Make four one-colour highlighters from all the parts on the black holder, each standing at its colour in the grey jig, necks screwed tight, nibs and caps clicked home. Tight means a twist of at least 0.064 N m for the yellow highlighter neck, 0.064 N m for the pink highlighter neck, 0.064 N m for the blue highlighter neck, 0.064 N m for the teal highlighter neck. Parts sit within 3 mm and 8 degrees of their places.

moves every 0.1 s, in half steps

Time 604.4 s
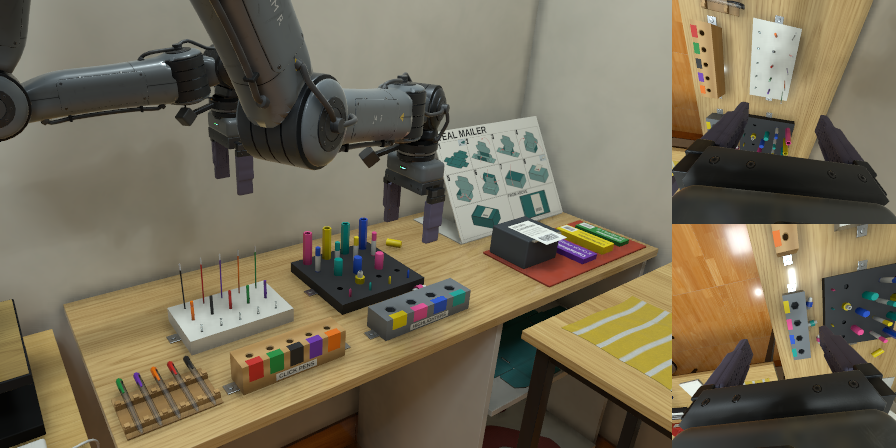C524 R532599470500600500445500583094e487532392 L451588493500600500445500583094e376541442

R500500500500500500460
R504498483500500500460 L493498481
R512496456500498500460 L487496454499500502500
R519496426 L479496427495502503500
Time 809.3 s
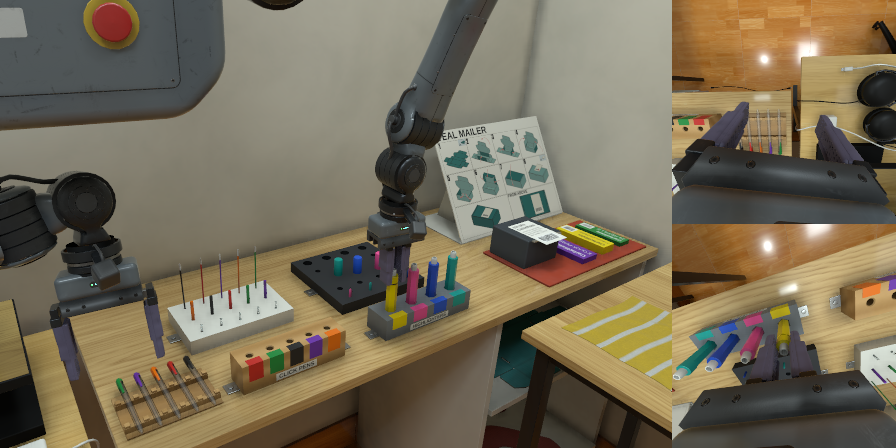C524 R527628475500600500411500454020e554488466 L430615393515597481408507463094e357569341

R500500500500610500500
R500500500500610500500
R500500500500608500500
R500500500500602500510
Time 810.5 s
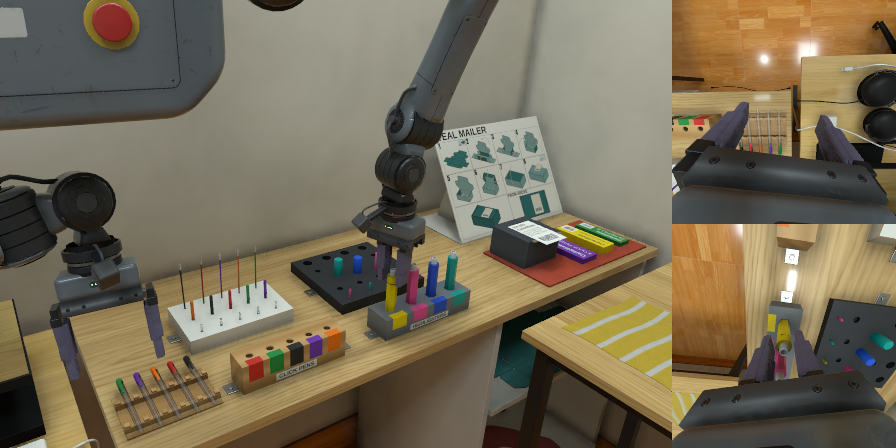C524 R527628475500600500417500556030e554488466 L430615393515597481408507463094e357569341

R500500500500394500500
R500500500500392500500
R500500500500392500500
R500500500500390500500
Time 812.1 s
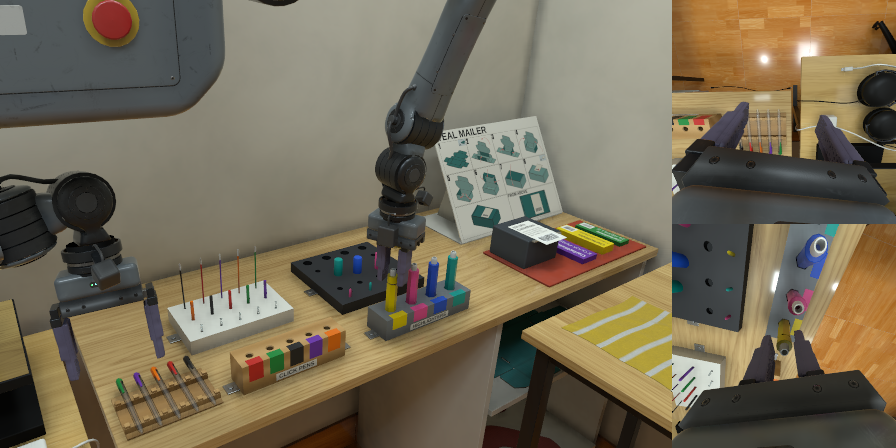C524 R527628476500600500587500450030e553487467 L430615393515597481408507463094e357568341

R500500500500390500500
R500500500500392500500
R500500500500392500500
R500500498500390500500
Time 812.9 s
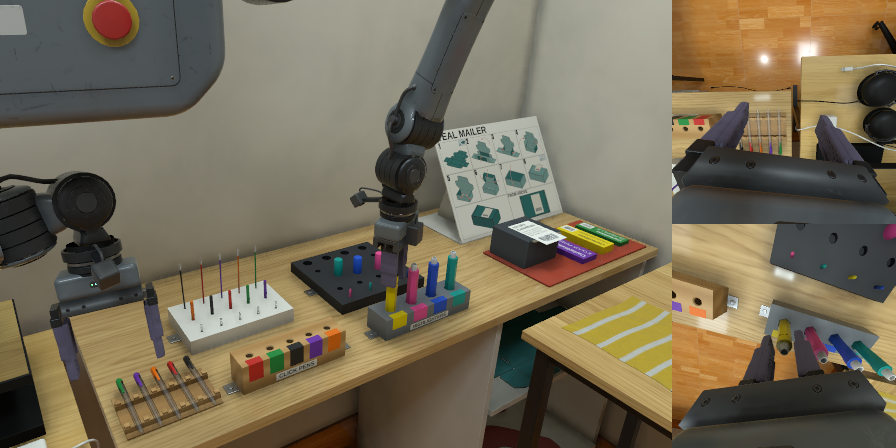C524 R527628475500600500546500589030e553487468 L430615393515597481408507463094e357568341

hold
hold
hold
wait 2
R500500500500500500490
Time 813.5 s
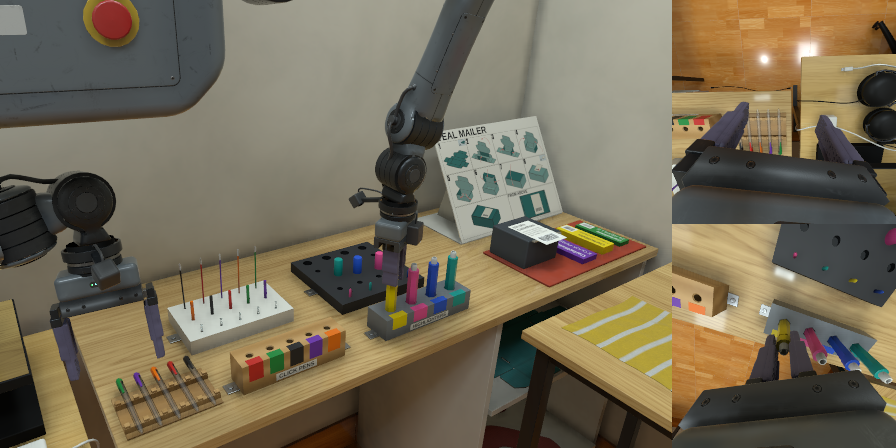C524 R527628475500600500544500590019e553487468 L430615393515597481408507463094e357568341

R500500500500524500500
R499500502500570500500
R499500502500600500500
R498500500500606500500
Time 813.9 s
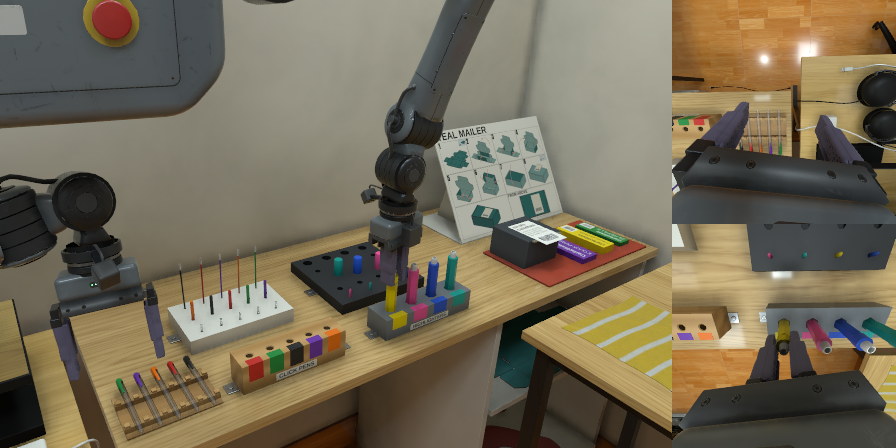C524 R527628475500600500572500569019e553487468 L430615393515597481408507463094e357568341

R500500500502608500500
R500500500502610500500
R500500502500610500500
R500500502500608500500
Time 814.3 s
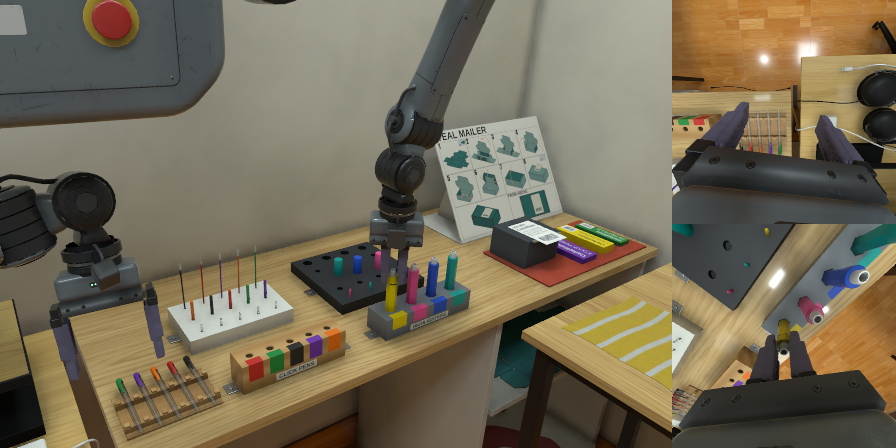C524 R527628475500600500599500483019e553487468 L430615393515597481408507463094e357568341

R500500502500608500500
R500500500500610500500
R500500500500610500500
R500500500500608500500
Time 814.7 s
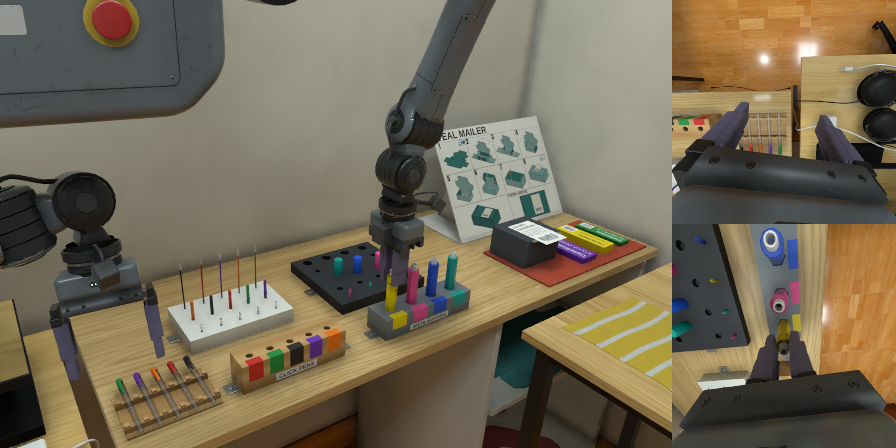C524 R527628476500600500562500422019e553488467 L430615393515597481408507463094e357568341

R500500500500608500500
R500500500500610500500
R500500500500610500500
R500500500500608500500
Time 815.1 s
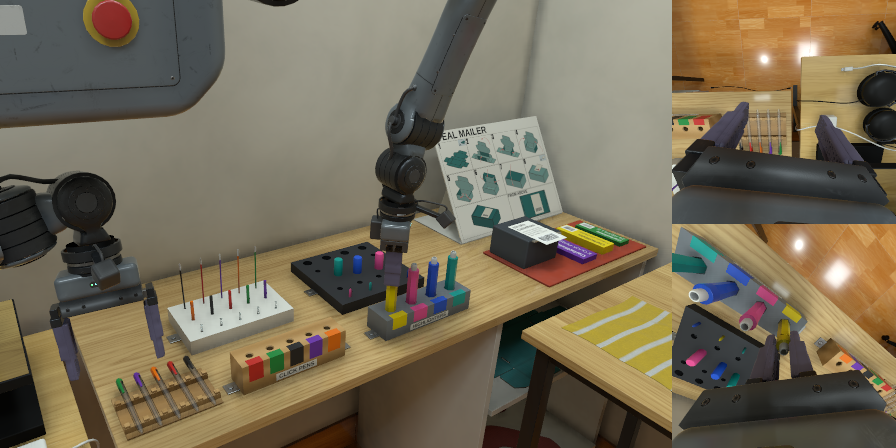C524 R527628476500600500474500404019e553488467 L430615393515597481408507463094e357568341

R500500500500608500500
R500500500500610500500
R500500500500610500500
R500500500500608500500
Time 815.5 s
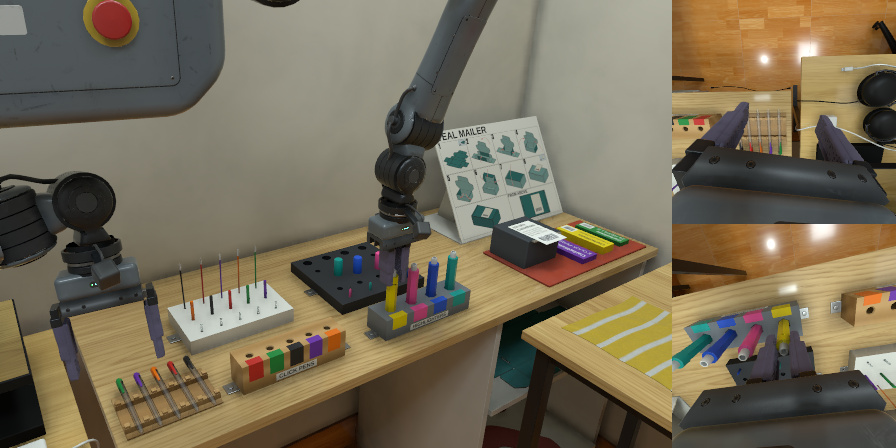C524 R527628476500600500411500455019e554488467 L430615393515597481408507463094e357568341

R500500500500608500500
R500500500500610500500
R500500500500610502500
R500500500500610502500
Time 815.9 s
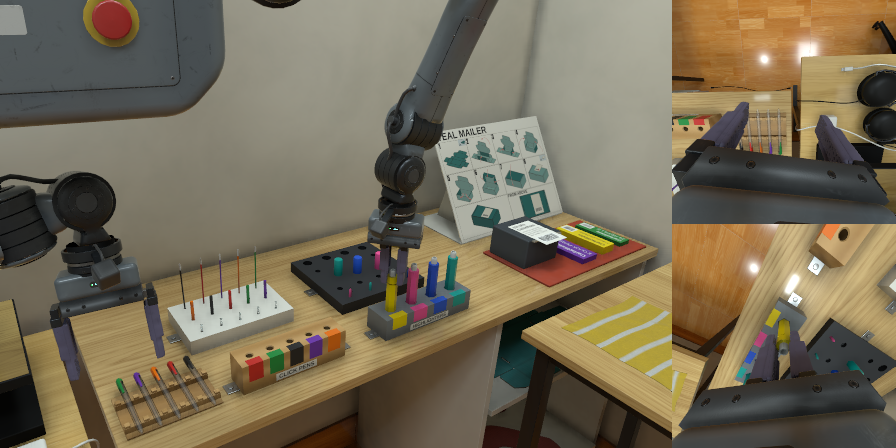C524 R527628476500600500406500535019e554488466 L430615393515597481408507463094e357568341

R500500500500584500510e504504491
R498500500500540500500
hold
hold
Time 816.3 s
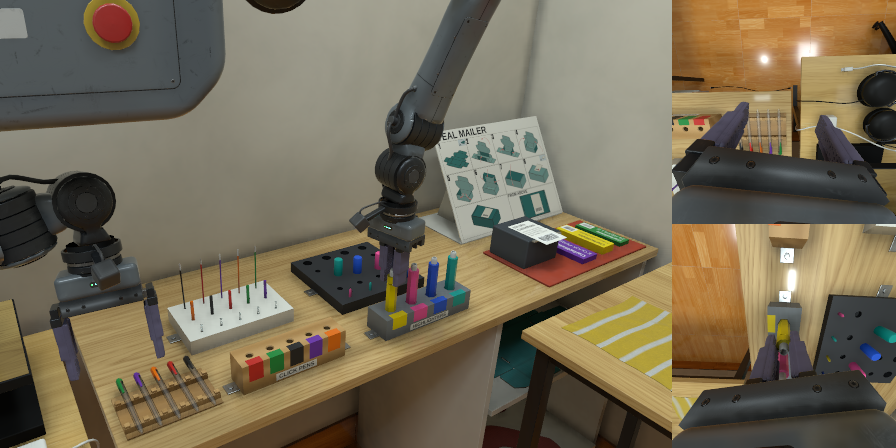C524 R527628476500600500427500568019e554489465 L430615393515597481408507463094e357569341

hold
hold
R500500500500474500500
R502500500500430500500
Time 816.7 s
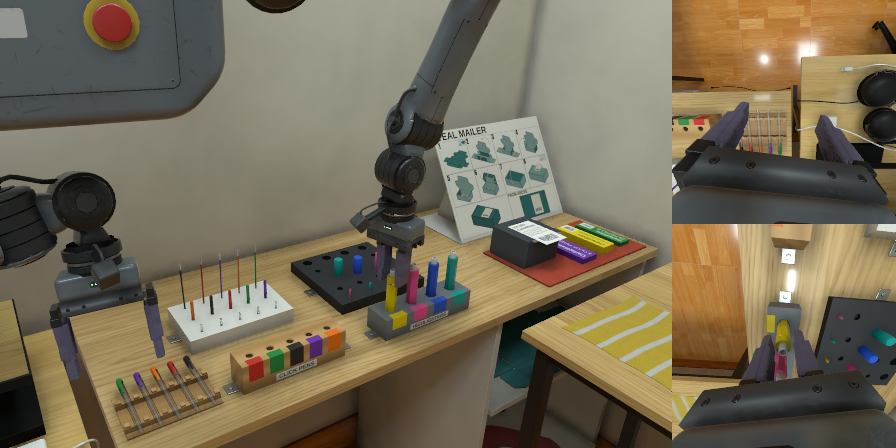C524 R527628476500600500421500562029e554489465 L430615393515597481408507463094e357569341

R502500500500402500500
R500500500500394500500
R500500500500390500500
R500500500500390500500
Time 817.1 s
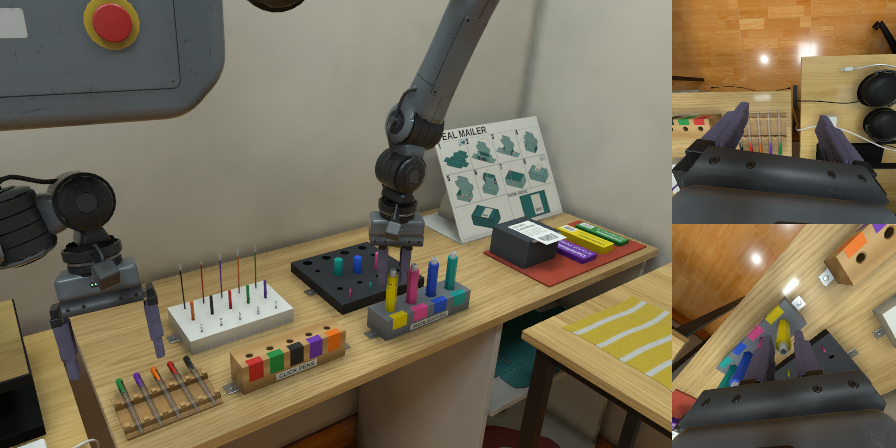C524 R527628476500600500400500499029e554488466 L430615393515597481408507463094e357569341

R500500500500392500500
R500500500500392500500
R500500500500390500500
R500500500500390500500
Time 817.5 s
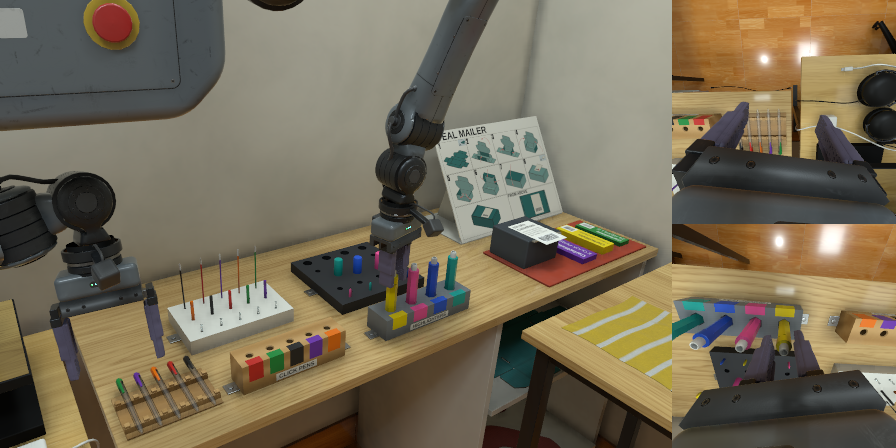C524 R527628476500600500442500418029e554488466 L430615393515597481408507463094e357569341

R500500500500392500500
R500500500500392500500
R500500500500390500500
R500500500500390500500
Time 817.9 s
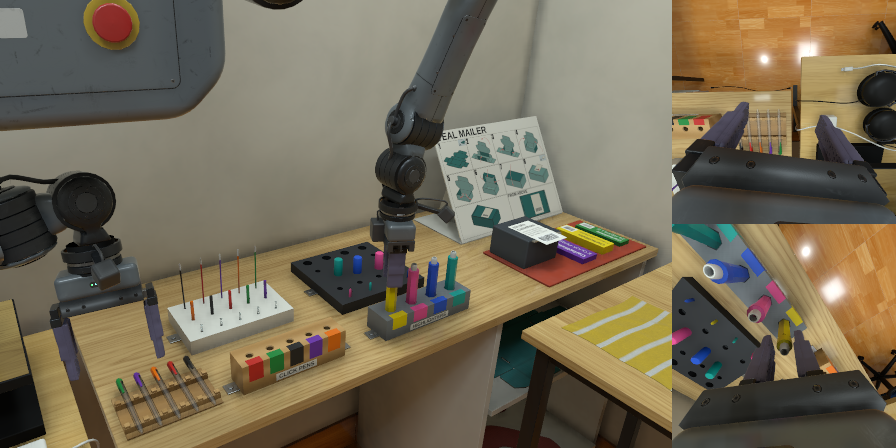C524 R527628476500600500521500402029e554488467 L430615393515597481408507463094e357569341

R500500500500392500500
R498500500500392500500
R500500500500392500500
R500500500500390500500
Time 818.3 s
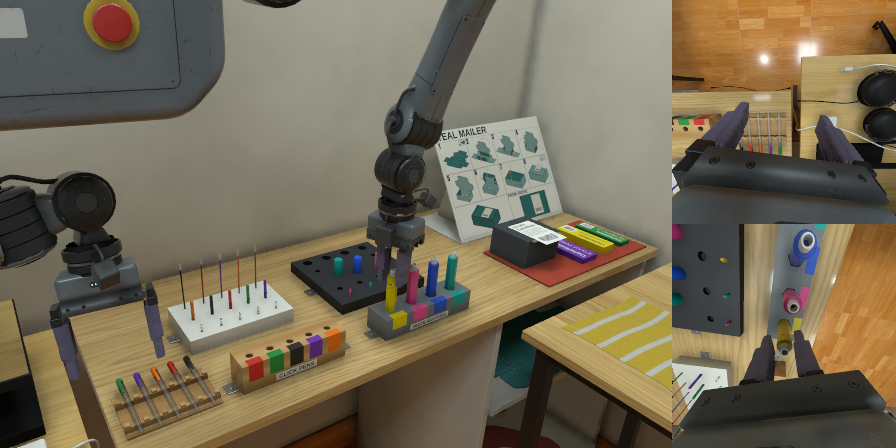C524 R527628476500600499586500450029e553488467 L430615393515597481408507463094e357569341

R500500500500390500500
R500500500500392502500
R500500500500392502500
R500500500500390500500
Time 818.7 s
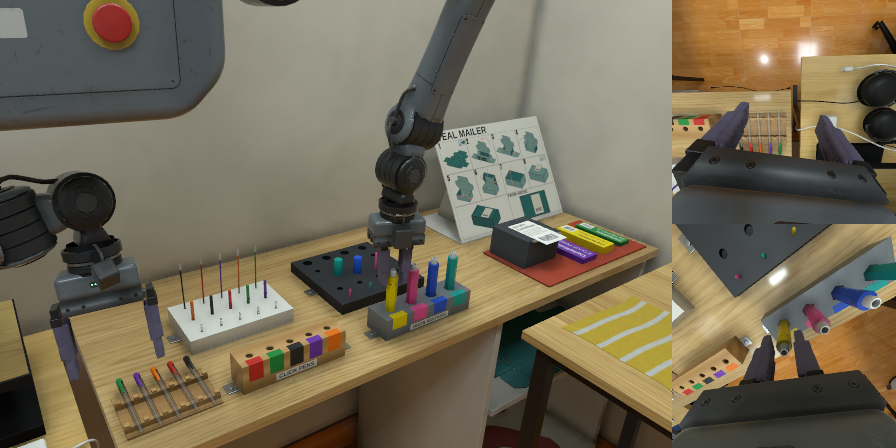C524 R527628476500600500595500530029e553488468 L430615393515597481408507463094e357569341

R500500500500390500500
R500500500500392500500
R500498500500416500482
R500500500500460500500
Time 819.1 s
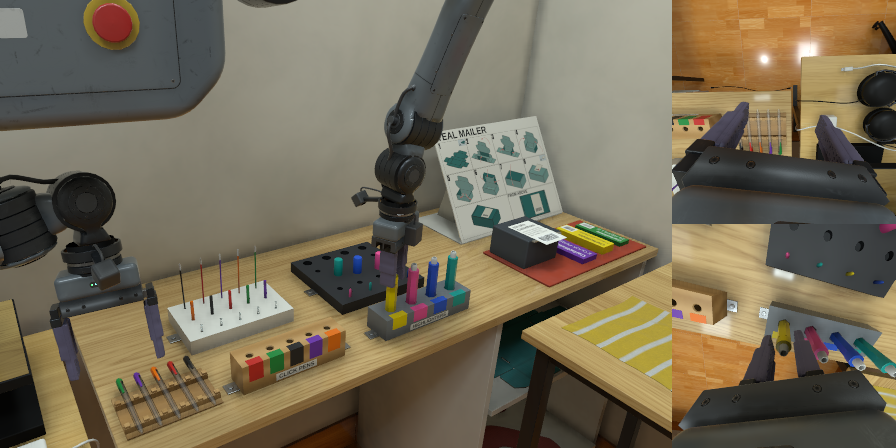C524 R527628476500600500548500588029e553487468 L430615393515597481408507463094e357569341

R500500500500490500500
hold
hold
hold
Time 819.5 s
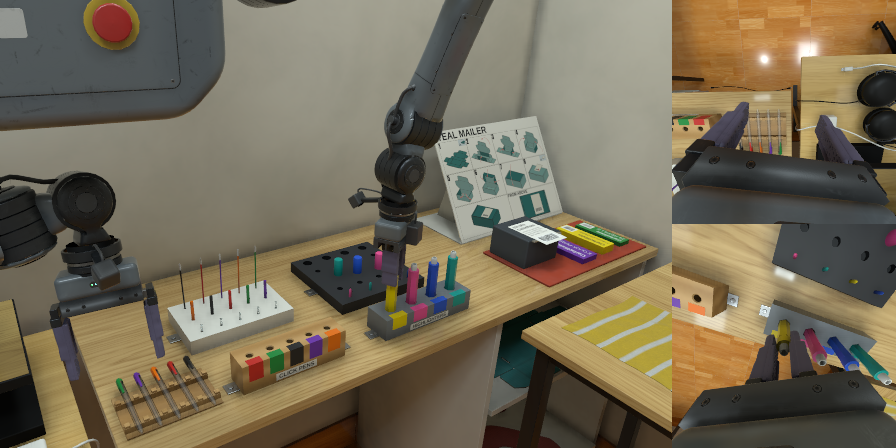C524 R527628476500600500544500590020e553487468 L430615393515597481408507463094e357569341

hold
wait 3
R500500500500546500500
R501500498500592500500
R501500498500608500500
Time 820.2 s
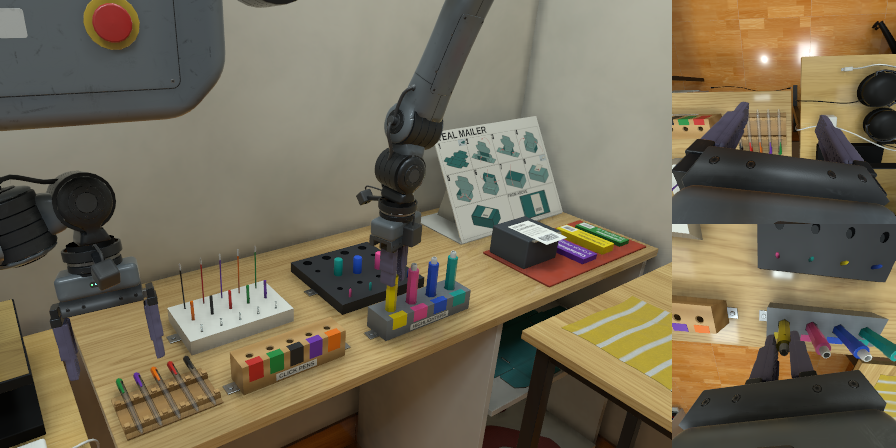C524 R527628476500600500565500576019e553487468 L430615393515597481408507463094e357569341

R500500500500610500500
R500500500500610500500
R500500500500608500500
R500500498500608500500
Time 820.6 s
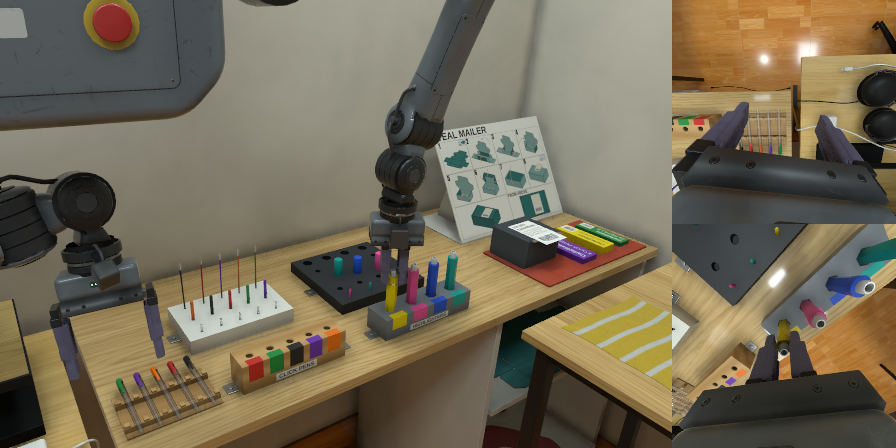C524 R527628476500600500600500494019e553488468 L430615393515597481408507463094e357569341

R500500498500610500500
R500500500500610500500
R500500500500608500500
R500502500500608500500
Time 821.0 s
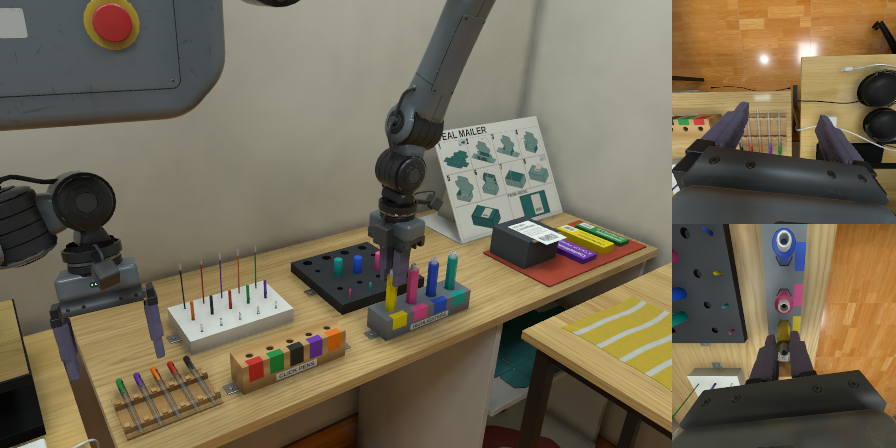C524 R527628476500600500562500422019e553488467 L430615393515597481408507463094e357569341

R500502500500608500500
R500500500500610500500
R500500500500610500500
R500500500500610500500
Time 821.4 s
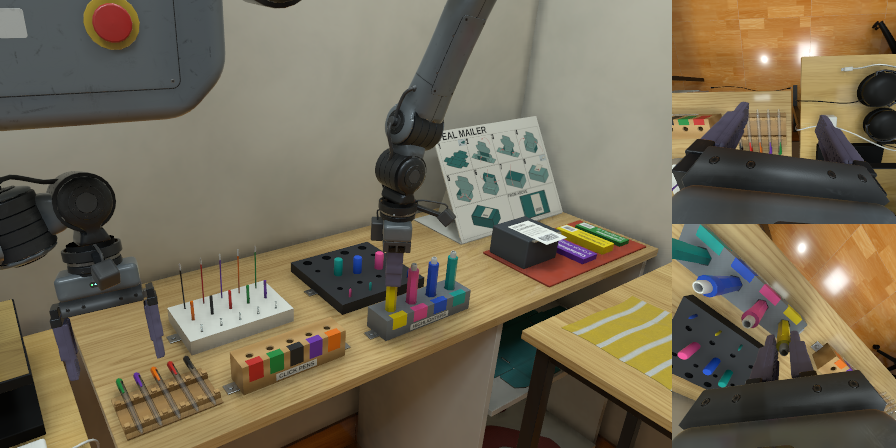C524 R527628475500600500484500401019e553488467 L430615393515597481408507463094e357569341

R500500500500608500500
R500500500500608500500
R500500500500610500500
R500500500500610500500
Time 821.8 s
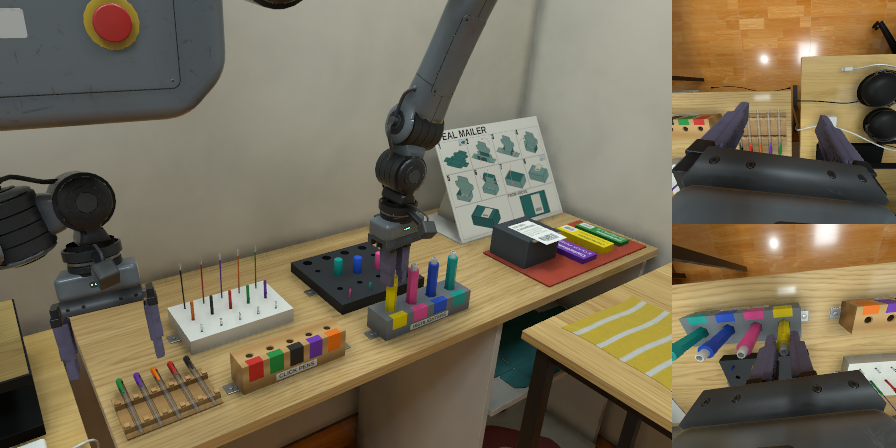C524 R527628475500600500416500446019e554488467 L430615393515597481408507463094e357569341

R500500500500608500500
R500500500500608500500
R500500500500610500500e504506491
R500500500500610500500
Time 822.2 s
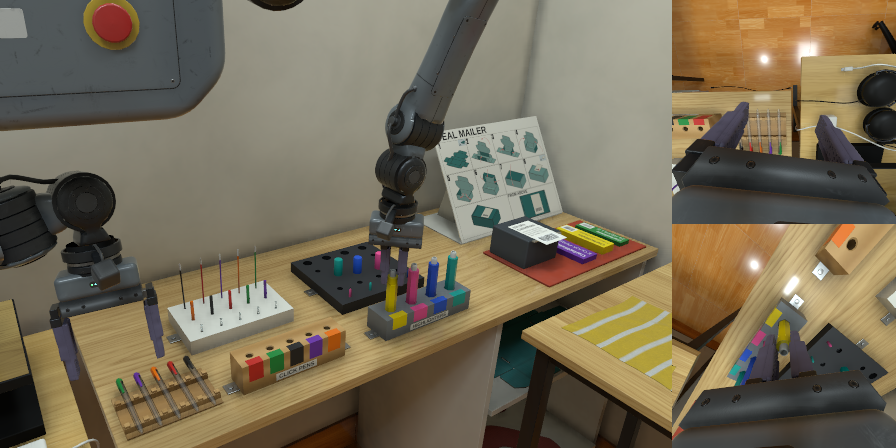C524 R527629475500600500403500525019e554488466 L430615394515597481408507463094e357569341

R500500502500602500510
R500500500500562500500
hold
R500500500500504500500
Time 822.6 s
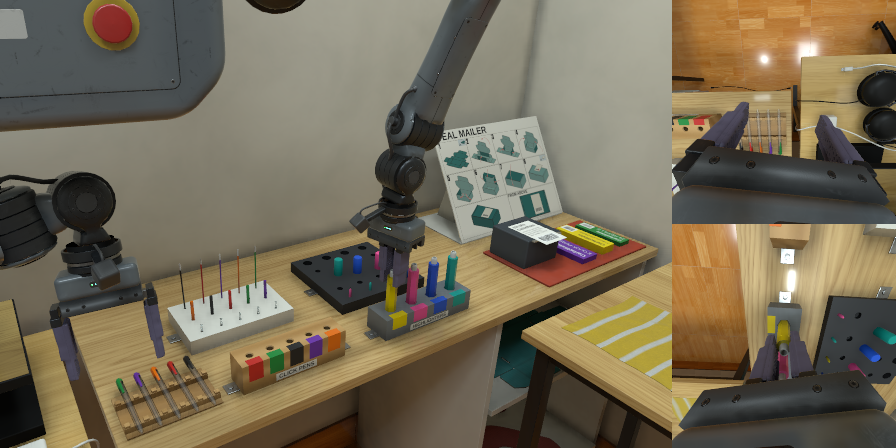C524 R527629475500600500426500568021e554489465 L430615393515597481408507463094e357569341

hold
hold
R500500500500490500500
R500500500500452500500
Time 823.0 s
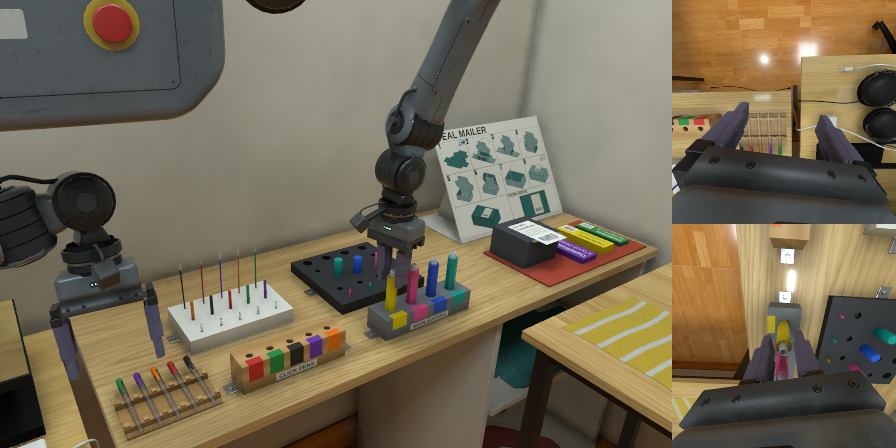C524 R527629475500600500425500566029e554489465 L430615393515597481408507463094e357569341

R500500500500414500500
R502500500500396500500
R500500502500390500500
R500500500500390500500
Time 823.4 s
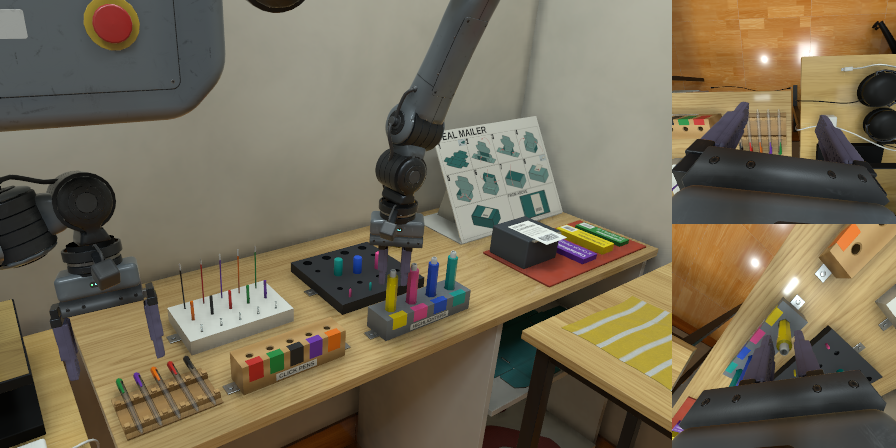C524 R527629475500600500400500509029e554488466 L430615393515597481408507463094e357569341

R500500500500392500500
R500500500502392500500
R500500500500390500500
R500500500500390500500
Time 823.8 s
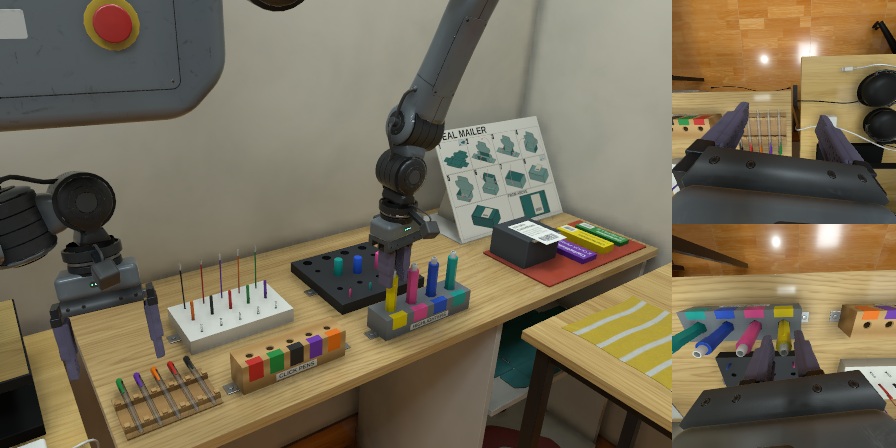C524 R527629475500600500434500425029e554488466 L430615393515597481408507463094e357569341

R500500500500392500500
R500500500500392500500
R500500500500392500500
R500500500502390500500
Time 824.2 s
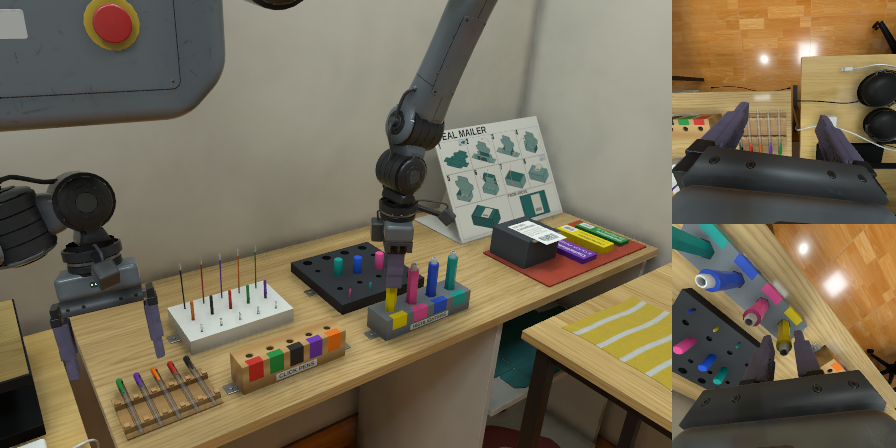C524 R527629476500600500511500401029e554488467 L430615393515597481408507463094e357569341

R500500500502390500500
R500500500500392500500
R500500500500392500500
R500500500500390500500
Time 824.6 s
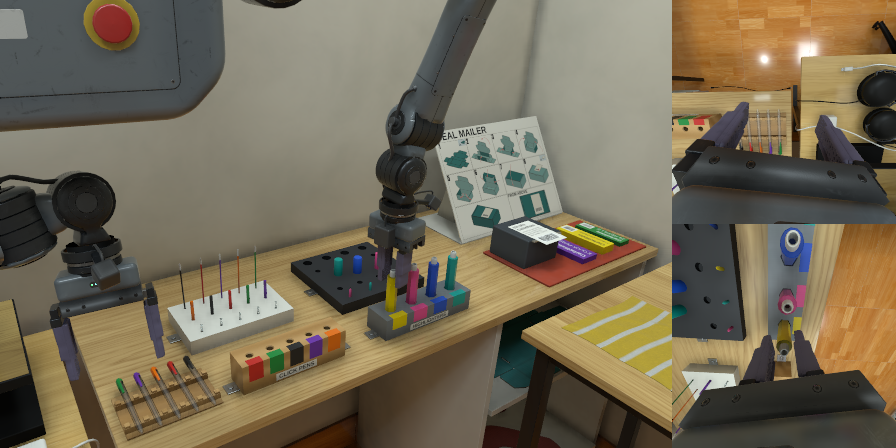C524 R527629476500600500581500441029e553488467 L430615393515597481408507463094e357569341

R500500500500390500500
R500500500500392500500
R500500500500392500500
R500500500502390500500
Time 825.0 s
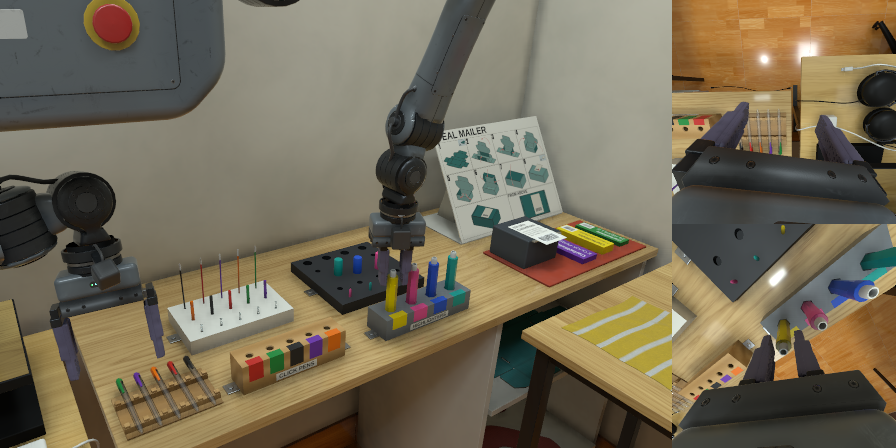C524 R527629475500600500600500510029e553488468 L430615393515597481408507463094e357569341

R500500500502390500500
R500500500500392500500
R500500500500400500482
R500500500500438500500
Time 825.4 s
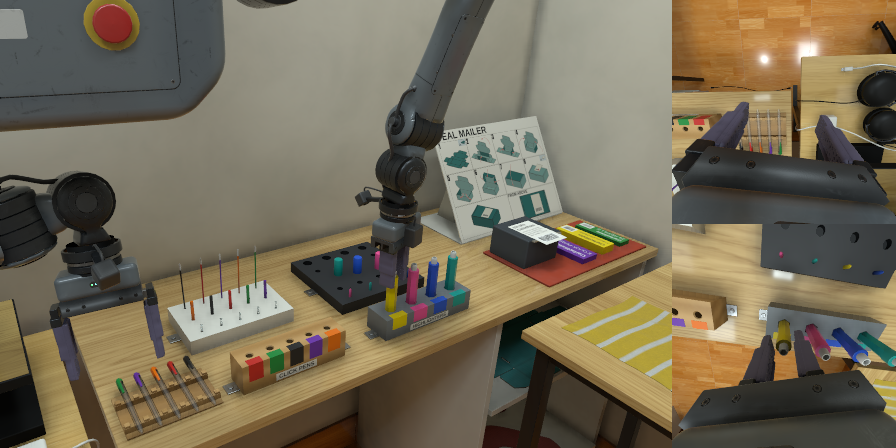C524 R527629475500600500553500585029e553488468 L430615393515597481408507463094e357569341

R500500500500478500500
hold
R500500500
hold
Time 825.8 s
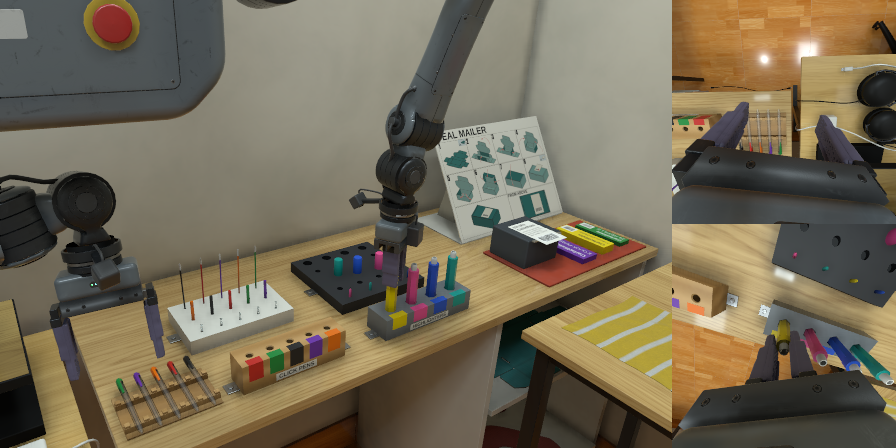C524 R527629475500600500544500590019e553488469 L430615393515597481408507463094e357569341

hold
hold
R500500500500546500500
R498500500500592500500
R498500500500608500500
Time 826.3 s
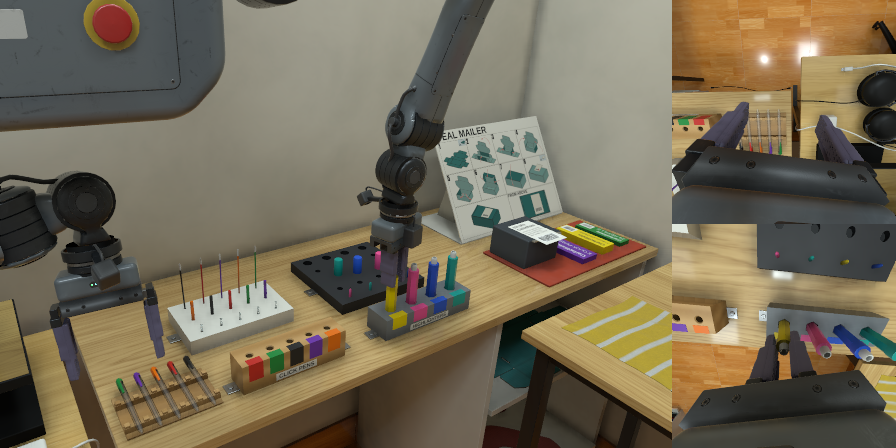C524 R527629475500600500572500569019e553488468 L430615393515597481408507463094e357569341

R498500500500608500500
R500500500500608500500
R500500500500610500500
R500500500500610500500
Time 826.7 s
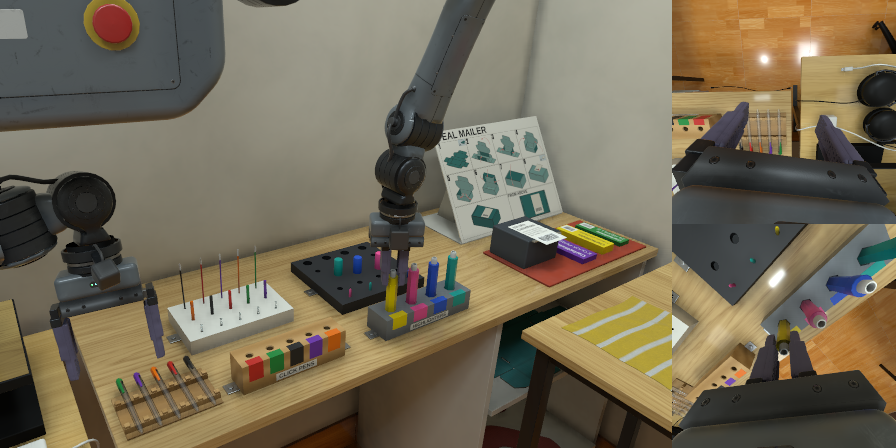C524 R527629475500600500600500493019e553488468 L430615393515597481408507463094e357569341

R500500500500608500500
R500500500500608500500
R500500500500610500500
R500500500500610500500
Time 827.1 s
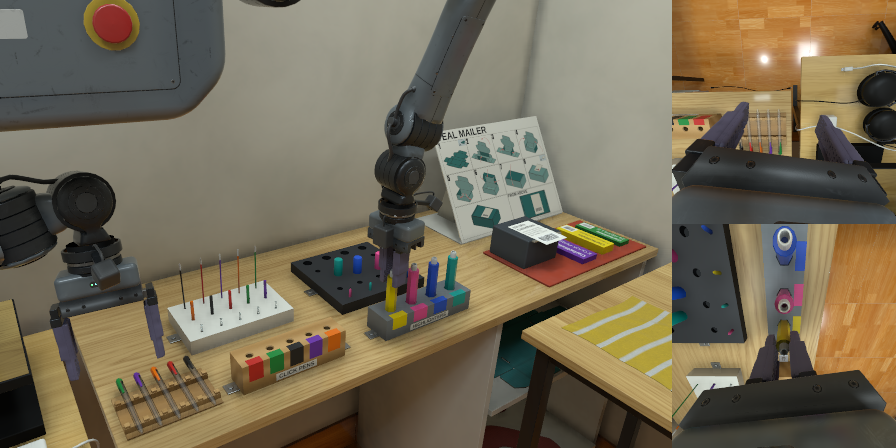C524 R527629475500600500562500422019e553488468 L430615393515597481408507463094e357569341

R500500500500608500500
R500500500500608500500
R500500500500610500500
R500500500500610500500
